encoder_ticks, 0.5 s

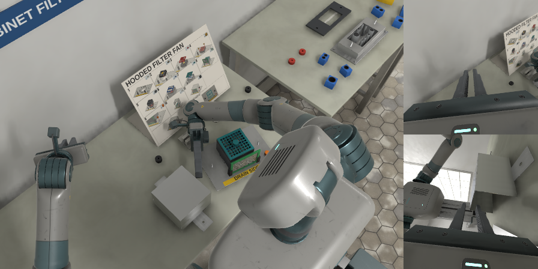R joints 41 28 -66 52 -45 112 -29, 430 -152 100, -74 67 0, 0 0 -100, 30. L joints 41 27 -31 115 -142 83 17, 707 120 304, 64 -37 -67, -50 -87 0, 14. Torso joints 924. Camera 16 247 1273, 37 -37 -85, -72 -70 -1
2517,2367,1294,2641,1533,3319,1713,30,2512,2350,1691,3357,432,2997,2242,14,924

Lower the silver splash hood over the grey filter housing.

2499,2354,1296,2693,1535,3265,1746,30,2513,2349,1691,3356,432,2997,2242,14,924
